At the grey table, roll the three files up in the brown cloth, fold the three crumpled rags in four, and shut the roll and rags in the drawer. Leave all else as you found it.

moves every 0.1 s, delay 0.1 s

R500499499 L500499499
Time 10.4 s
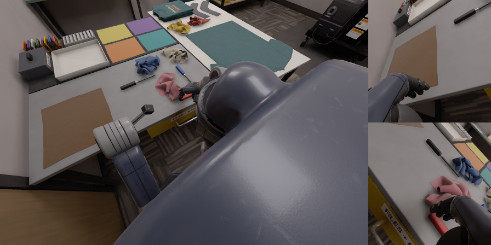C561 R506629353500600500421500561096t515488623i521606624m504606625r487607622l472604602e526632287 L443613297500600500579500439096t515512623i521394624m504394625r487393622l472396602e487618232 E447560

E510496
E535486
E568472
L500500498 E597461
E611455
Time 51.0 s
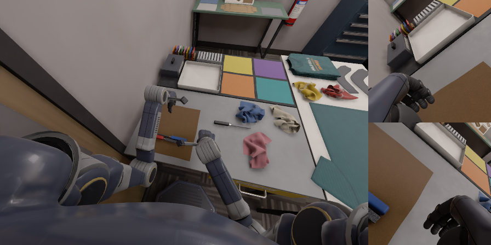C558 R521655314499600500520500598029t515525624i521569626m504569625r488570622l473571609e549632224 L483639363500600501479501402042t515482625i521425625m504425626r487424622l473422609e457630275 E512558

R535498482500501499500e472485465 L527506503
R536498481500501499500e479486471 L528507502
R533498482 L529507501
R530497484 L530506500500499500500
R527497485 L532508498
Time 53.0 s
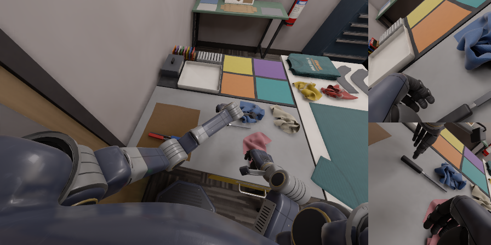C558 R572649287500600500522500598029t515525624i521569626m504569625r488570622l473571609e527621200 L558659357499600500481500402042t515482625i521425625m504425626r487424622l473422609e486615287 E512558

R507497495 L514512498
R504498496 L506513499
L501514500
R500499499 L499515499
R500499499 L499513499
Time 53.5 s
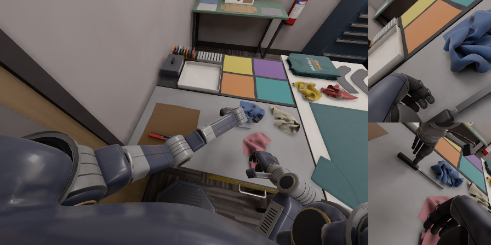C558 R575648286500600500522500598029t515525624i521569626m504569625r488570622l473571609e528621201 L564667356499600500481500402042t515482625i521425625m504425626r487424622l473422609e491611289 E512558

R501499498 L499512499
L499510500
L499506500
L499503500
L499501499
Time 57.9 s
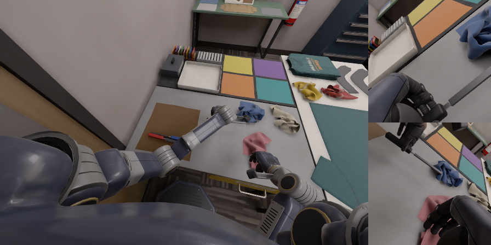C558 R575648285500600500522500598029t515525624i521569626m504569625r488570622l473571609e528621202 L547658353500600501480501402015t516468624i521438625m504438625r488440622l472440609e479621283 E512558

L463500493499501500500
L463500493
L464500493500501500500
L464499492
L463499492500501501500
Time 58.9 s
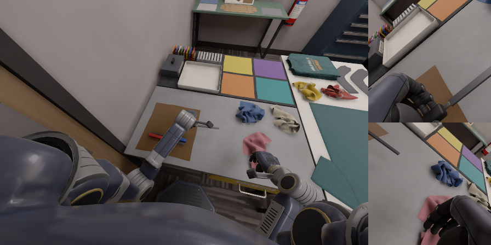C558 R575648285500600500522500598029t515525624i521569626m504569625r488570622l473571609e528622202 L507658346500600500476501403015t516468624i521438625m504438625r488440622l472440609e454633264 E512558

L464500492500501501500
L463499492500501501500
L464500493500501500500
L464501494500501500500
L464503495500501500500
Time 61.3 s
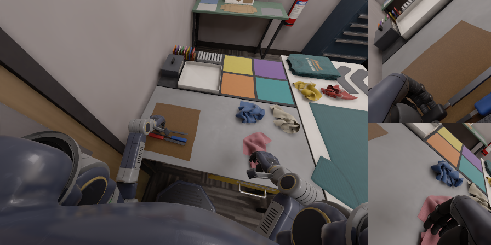C558 R575648285500600500522500598029t515525624i521569626m504569625r488570622l473571609e528622202 L465664342500600500472500404015t515468624i521438625m505438625r487440622l472440609e444632243 E512558

L499506499
L498507498500502500500
L498508498
L499507498500502500500
L499506498
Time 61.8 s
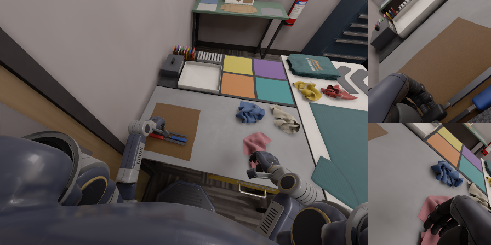C558 R575648285500600500522500598029t515525624i521569626m504569625r488570622l473571609e528622202 L464668341500600500469500405015t515468624i521438625m505438625r487440622l472440609e444631242 E512558

L499504498
hold
L500500499
hold
hold
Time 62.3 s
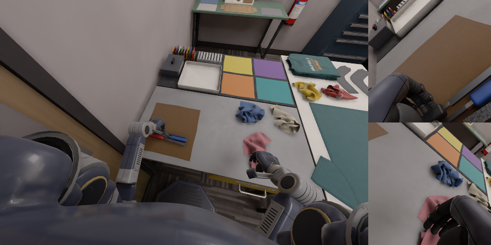C558 R575648285500600500522500598029t515525624i521569626m504569625r488570622l473571609e528622202 L463670341500600500468500405015t515468624i521438625m505438625r487440622l472440609e444631241 E512558

hold
L500499500t499480493i499511497m500505498
L500499501t500493498i500504499m500502499r500502499
L500499501t500501500i500499500m500499500r500499500l500499500
L501499501t500502500i500498500m500498500r500497500l500497500
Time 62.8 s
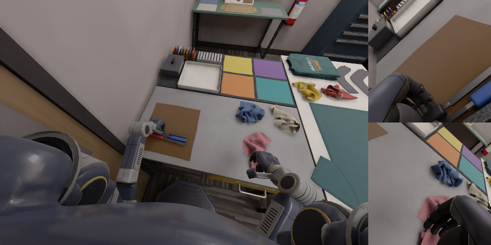C558 R575648285500600500522500598029t515525624i521569626m504569625r488570622l473571609e528622202 L464670341500600500468500405016t515469624i521437625m504438625r487440621l472440609e444631242 E512558

L501499501t499503500i500497500m500497500r500496500l500496500
L500499501i500497500m500497500r500496500l500496500
L500499501500501500500t500503500i500499500r500495500l500494500
Li500499500m500498500l500494500
Lt500501500
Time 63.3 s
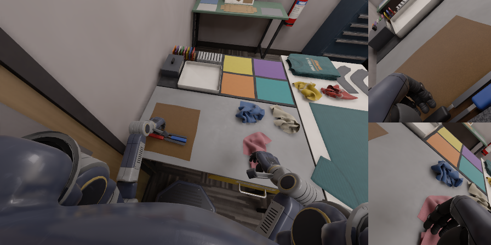C558 R575648285500600500522500598029t515525624i521569626m504569625r488570622l473571609e528622202 L464670342500600500467500405024t515473624i521434625m504434625r487434622l472434609e445632243 E512558

hold
hold
R496500501t500496500i500503499m500504500r500503500l500504500 L500497499t500504500i500496500m500496500r500496500l500496500
R491500502 L499494498t500505500i500494500m500494500r500495500l500495500
R483500503r500503500 L499490498501499500500
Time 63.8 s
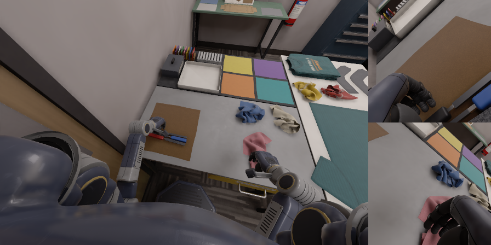C558 R574648286500600500522500598033t515523624i521571625m504571625r488571622l473573609e528621202 L464669342500600500467500406030t515476624i521431625m504431625r487430622l472428609e445632243 E512558

R475501505i500501500 L499486498500498499500i500498500
R470502507501499500500 L498485496500498499500
R466504508 L496486495
R464505507501499500500 L493490492501499500500
R464505507 L491494489501498500500
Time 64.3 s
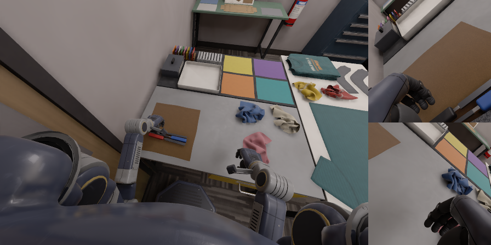C558 R559650290500600501521499598037t515521624i521572625m504573625r488573622l473575609e528617195 L462662341501600501470501405037t515479624i521427625m504427625r487427622l472425609e445632242 E512558

R465506507501499500500 L490498487
R465507507501498500500 L489501487501499500500
R465508507501498500500 L488502487501499500500
R465508507502498500500e494496498 L488501486501498500500
R464507507 L488501486e492493482
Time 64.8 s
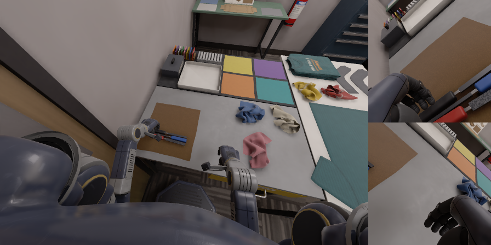C558 R539654294501600502518498598037t515521624i521572625m504573625r488573622l473575609e528615191 L456662334501600503473503404037t515479624i521427625m504427625r487427622l472425609e442629234 E512558

R464507507501499500500 L488502486501499499500e492492482
R465508507501499500500e506507505 L489502486501499499500
R466508507501498500500e511510507 L488502486501498500500
R466507507502498500500e504508508 L488501486501498500500
R465507507e498506510 L489501486501499500500
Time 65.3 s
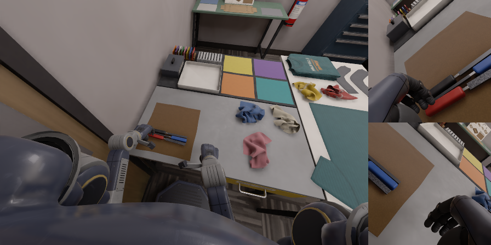C558 R519658299501600504516496599037t515521624i521572625m504573625r488573622l473575609e528616193 L450663326501600505476505403037t515479624i521427625m504427625r487427622l472425609e439625224 E512558

R465507507501499500500e501509513 L489502486501499500500
R466507507501498500500e502509514 L488502487501498500500
R470509506501498501500e504511515 L489503489
R475510505501499501500e508512516 L492505490501499500500
R482512503e505508512 L494507492
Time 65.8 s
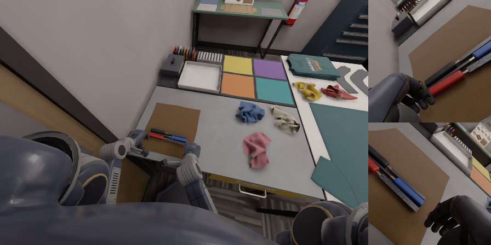C558 R501662303501600506513493599037t515521624i521572625m504573625r488573622l473575609e528621201 L443664320501600506478507403037t515479624i521427625m504427625r487427622l472425609e438619216 E512558

R488512502 L495509494
R493512501 L497510496
R496511500 L498509497
R498508500 L499506498
R499504500 L500504499
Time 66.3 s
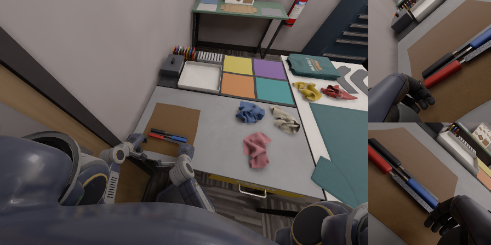C558 R496669304501600507513493599037t515521624i521572625m504573625r488573622l473575609e529623205 L441669317501600507478507403037t515479624i521427625m504427625r487427622l472425609e437617212 E512558

hold
R500500500
hold
R501500500
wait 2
R502500499
R502500500
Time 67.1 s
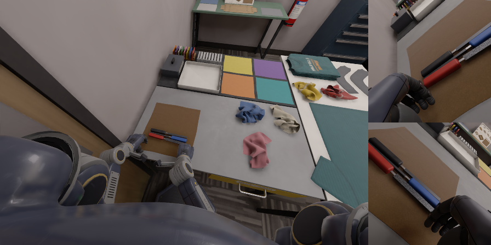C558 R496670304501600507513493599037t515521624i521572625m504573625r488573622l473575609e529623205 L441670317501600507478507403037t515479624i521427625m504427625r487427622l472425609e437617212 E512558

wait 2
R501500499
hold
R501501500 L500502500
R501504501 L500506500
R501505501 L501508501
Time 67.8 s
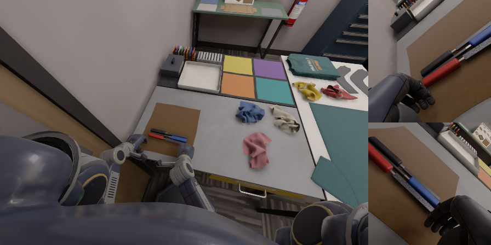C558 R496670305501600507513493599037t515521624i521572625m504573625r488573622l473575609e530624205 L441671318501600507479507403037t515479624i521427625m504427625r487427622l472425609e437617212 E512558

R501504501 L501508501
R501503500 L501507501
R500501500 L501505500
hold
R500501501 L500504499500500499500
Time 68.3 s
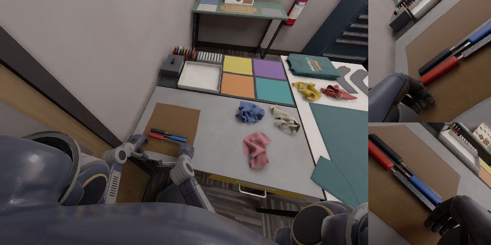C558 R496672305501600507513493599037t515521624i521572625m504573625r488573622l473575609e530624206 L441673319501600507478507403038t514480624i521427625m504427625r487427622l472425609e437618214 E512558

R500502500 L500503499t501498500
hold
R501501500
R501501500 L501502499
R501502500
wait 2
R501501501t500505500i500496500m500495500r500494500l500495500 Lt501495500i500505500m500504500r500505500l500505500
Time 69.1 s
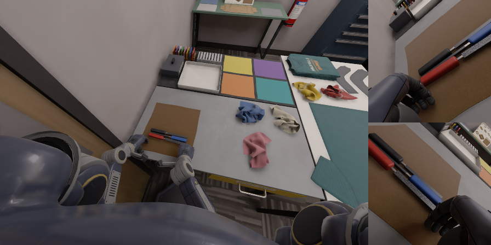C558 R496673305501600507513493599037t515521624i521572625m504573625r488573622l473575609e530624206 L441673318502600507478507403037t514480624i521427625m504427625r487427622l472425609e437618213 E512558

R501501502 L501502501
R501502503i500496500m500495500r500494500l500495500 L501502502i500505500m500504500r500505500l501505500
R501501504t500504500i500496500m500495500r500494500l500495500 L501502503t500496500i500505500m500504500r500505500l501506500
R501501504t500504500i500496500m500495500r500494500l500495500 L501502503t500496500i500505500m500504500r500505500
R501501503t500505500i500496500m500495500r500494500l500495500 L501502503t500496500i500505500m500504500r500505500l500505500
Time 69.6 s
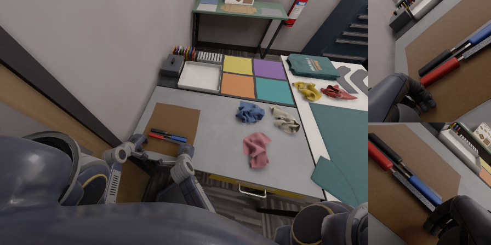C558 R496673307501600506513493599025t515526624i521567625m504565625r488564622l472567609e530624207 L441673319502600507478507403027t515476624i521435625m504433625r487435622l473433609e437618214 E512558

R501501503t500505500i500496500m500495500r500494500l500495500 L501502503t500495500i500505500m500504500r500505500l500505500
R501501504t500505500i500496500m500495500r500494500l500494500 L501502503t500495500i500505500m500504500r500505500l500505500
R501501504t500505500i500496500m500494500r500494500l500494500 L501502503t500494500i500506500m500504500r500505500l500506500
R500501503t500505500i500496500m500494500r500494499l500494500 L501502503t500494500i500506500m500504500r500505500l500506500
R500501503t500506500i500496500m500494500r500494499l500494500 L501502503t500494500i500506500m499504501r500505500l500506500
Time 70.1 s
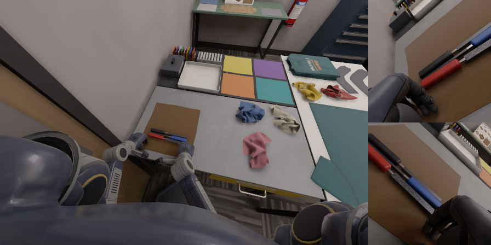C558 R496673308501600507513493599012t515532625i521560625m504557626r488555622l472558609e529625209 L442673321502600507478507403014t515471625i521443626m505439625r487443622l472442610e437619216 E512558

R501501503t500506500i500496500m500494500r500495500l500494500 L501502503t500493500i500506500m499504501r500505500l500506500
R501502503t500506499i500495500m500494499r500496500l501494500 Lt500493500i500506499m500505500r500505500l500506500
Rt500506499i500495500m500495499r500497500l501495500 L500502501t500493499i500506498m500506499r500506500
Rt500506500i500495500 Lt500493500i500504499m500506500
Ri500495500m500498500 L500503500t500493500m500505500
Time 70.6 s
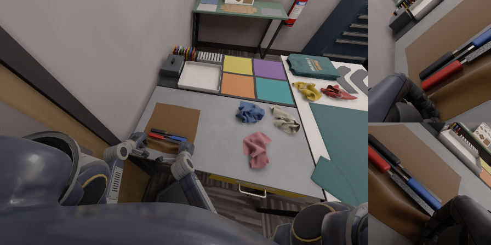C558 R496673309501600507513493599000t515540624i521553625m504548625r488548622l473549610e529625210 L442673322502600507478507403000t515463625i521452625m504447625r487451622l472450610e438620217 E512558

R501502500t500505500i500495499 Lt500492499m500506499
Rt500507499i500494498 L500503500t500491499i500501500m500502500
R501502501t501516494i499491497m501496498 Lt502482493i499509497m501504498
Rt503529486i498484493m501492496 Lt504469485i498517492m501507495
Rt505538477i497478489m501489493 L500502500t506458477i496523488m501512493
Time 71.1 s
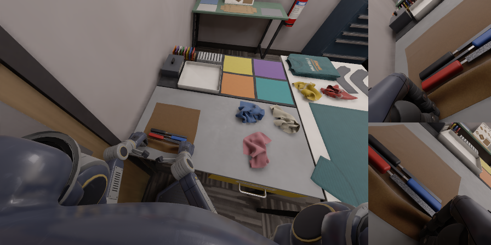C558 R496673309501600507513493599000t515544625i522552626m504547625r488547622l473549610e529625210 L442673322502600507478507403000t514457625i522450626m504452625r487452622l472451610e438620217 E512558

Rt506535479m501490494 Lt506461479
Lm501511495
Lt506465480
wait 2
R500501498 L500501498
R500501497 L500502497
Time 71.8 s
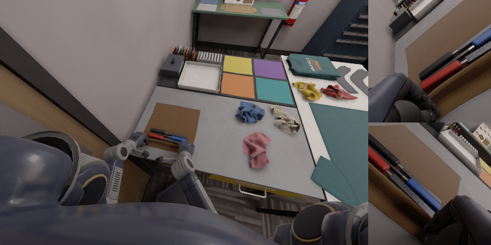C558 R497673309501600507513493599000t515547623i521553626m504546625r488547622l473549610e529625209 L442673322502600507478507403000t514451624i523450626m504453625r487452622l472451610e438620217 E512558

R499501495499500500500 L499502495499500501500
R499501493498500500500 L499502493498500501500
R499502491 L499502492498500500500
R498502491498500500500 L498502491498500500500
R498501491497500500500 L498502491497500501500
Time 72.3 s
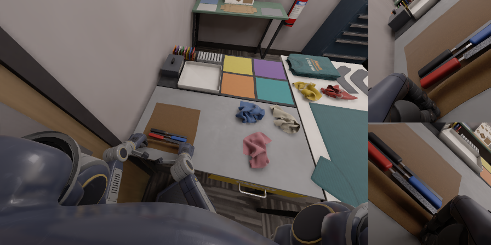C558 R496673307501600506513494599000t515547623i521553626m504546625r488547622l473549610e529625208 L441673320501600506478506403000t514451624i523450626m504453625r487452622l472451610e437619215 E512558

R498502491 L498502491
R498502491498500500500t505532481 L499502491498500500500
R499502491497500500500 L499502491497500500500
R499502492 L499502492
R499501494 L499502494
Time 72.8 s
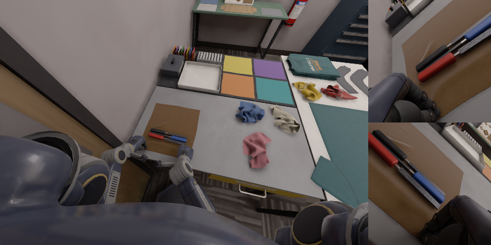C558 R495673303501600502513498599000t515547623i521553626m504546625r488547622l473549610e529623206 L440673316501600502478502402000t514451624i523450626m504453625r487452622l472451610e437617213 E512558

R499501495 L499502496499500500500
R500502497499500500500
L500502498
R500501499
hold
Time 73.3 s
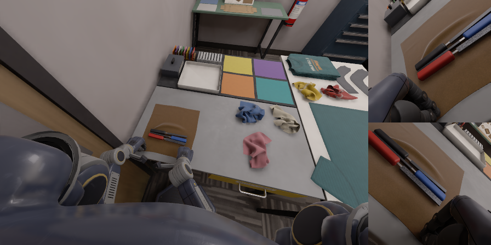C558 R495673301501600501513499599000t515547623i521553626m504546625r488547622l473549610e529623205 L440673314500600501478501402000t514451624i523450626m504453625r487452622l472451610e437617212 E512558

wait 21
R500500499t504528484i498480491m500494496r500502500l499502500 L500501499t505470484i496519491m501507496r500498500l500498500
R500498500t502507495i499496497m500507499r499512501l498508501 L500499499499500501500t503492495i498504497m500494499r499489501l497490501
R500495501t501482501i500514499m499521501r499521501l498520501e502502503 L501496499t501517501i500484501m500483501r500479501l499481501
R501494501t501477502i501519499m500525501r500523500l500521500e505504505 L501493501t501524501i499480500m499477502r500478500l500480500
R501495503499499501500t500475502i500516500m500515501r501514499e503503505 L502494503i499483500m500484501r501486499
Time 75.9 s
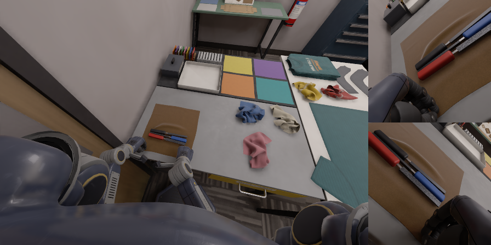C558 R495671301501600501513499599005t515540623i521560625m503560625r487563622l470563611e529623205 L440672314500600500478500402002t515459624i522441626m504442625r487437623l470436611e437617212 E512558

R502497504i500509500m501509500r501507499l501507499e500502505 L502497505t500516500i499490499m500489499r501493499l501493499
R502499505l501505499 L502499505499500500500m500495499l501495499
R501500506r500501500 L501499505
R501500506 L502499506
R502500506 L502500506
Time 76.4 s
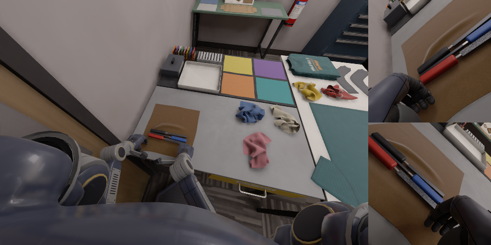C558 R495671304500600499512501599038t515520624i521573625m504573625r488574621l472576609e529625208 L441671317500600499478499402038t515480624i521426625m504427625r488426622l472424609e438619215 E512558

R502500506 L502500506
R501501505 L502500505
R501502503 L501502502
R501503501 L501504501
R501503500 L501503500
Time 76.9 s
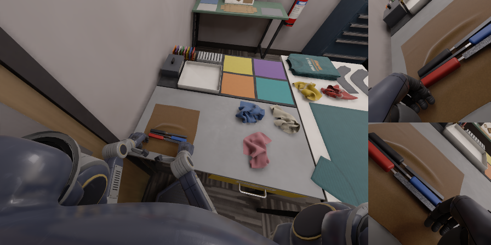C558 R496671306500600499512501599038t515520624i521573625m504573625r488574621l472576609e529625210 L441672319500600499478499402039t515480624i521426625m504426625r488426622l472424609e438621218 E512558

R501503499 L500502499
L500501499
R500500499
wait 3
R501502500 L501501500
R501504500 L501503500
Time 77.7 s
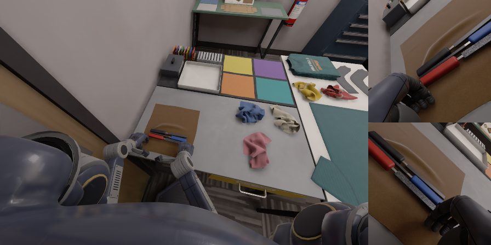C558 R496672306500600500512500599038t515520624i521573625m504573625r488574621l472576609e529625210 L441673319500600499478499402039t515480624i521426625m504426625r488426622l472424609e438621218 E512558

R501504500
hold
L500502500
Ri499501500 L500503500499500500500
hold
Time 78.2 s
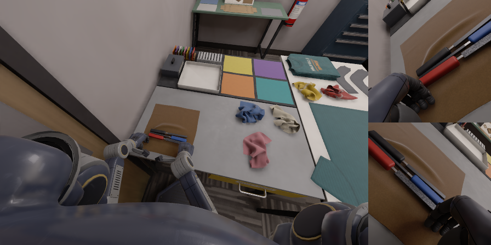C558 R496673307500600500512500599038t515520624i521573625m504573625r488574621l472576609e529626211 L441673320500600500478500402038t515480624i521427625m504427625r488426622l472424609e438621218 E512558

Rm500501501
Rt500500501 L500503499
Ri500501501 Li499498501
Lm500498501
R501503499499501500500
Rt500499500i501501500
Li500497500
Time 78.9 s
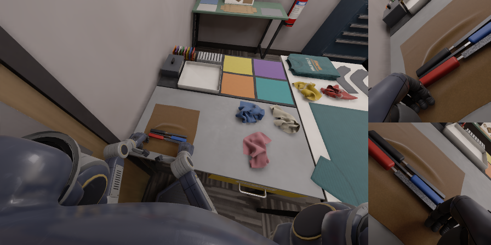C558 R496673307500600500513500599038t515521625i521574626m504573626r488574621l472576609e529626211 L441673320500600500478500402038t515480624i520428626m504427625r488426622l472424609e438621219 E512558

Rt500505500i500494500m500496500r500496500l500495500 Lt500496500i500504500m500504500r500504500l500505500
R501503500501500500500t500506500m500495500r500495500 L500503500500499500500t500495500i501505500m500505500r500505500
R501503501502500499500t500506500i500493500m500495500r500495500l500495500 Lm500505500r500505500l500505500
Rt500506500i500493500m500494500r500495500l500495500 L500503500500500500500t500496500i500506500m500505500r500505500l500505500
R501503502501500500500t500506500i500493500m500495500r500495500l500495500 L500504501t500496500i500505500m500505500r500505500l500505500
R501503503t500506500i500493500m500494500r500495500l500495500 L501504502t500496500i500506500m500505500r500505500l500505500
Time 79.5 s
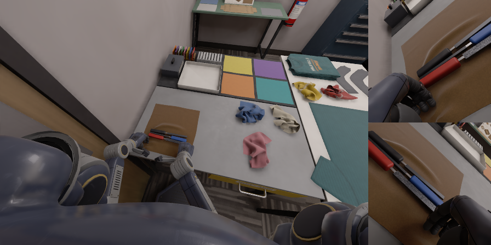C558 R496673307501600502513498599026t515525625i521566626m504567626r488568621l472569609e529626211 L442673321501600501479501402029t515476624i521432626m504432625r488432622l472431609e438621218 E512558

R501503504t500506499i500493499m500494499r500495500l500495500 L501503503t500495500i500506500m500505500r500505500l501505500
R501503504t501507499i500493499m500494499r500495500l500495500 L501503503t500494500i500506500m500505500r500505500l501505500
R501503504t501506500i500494500m500495500r500495500l500495500 L500504502t500494500i500506500m500505500r500505500l500505500
R501502503i500495500m500496500r500495500l501495500 L500504502t500494500i500506500m500505500r500505500l500505500
R501502503t500505500i500494500m500496500r500495500l501495500 L500504502t500493500i500507500m500505500r500505500l500505500
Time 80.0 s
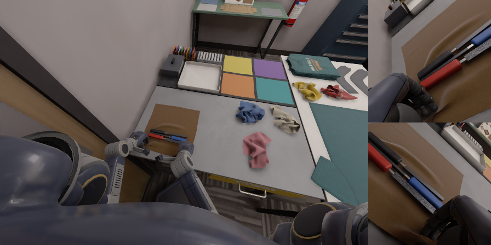C558 R496673309500600502513498599008t515534624i521555626m504558625r488560622l472561609e529626212 L442673322501600501479501402017t515472625i521441626m504441625r488441622l473439609e439622220 E512558

R501503503t500507499i500494499m500495500r500495500l500495500 L501503502t500493499i500507499m500505499r500505500l500505500
R501503503t500507499i500494498m500496500r500495500l500495500 Lt500493500i500508499m500506500r500505500l500505500
R501503503t501506500i500496499m500495500r500495500l500495500 L501504501t500493499i500507498m500505500r500505500l500505500
R501503503t501502500m500495500r500495500l500495500 L500503502t500494500m500505500r500505500l500505500
Rm500495500r500495500l500496500 Lt500492499m500505500r500505500l500504500
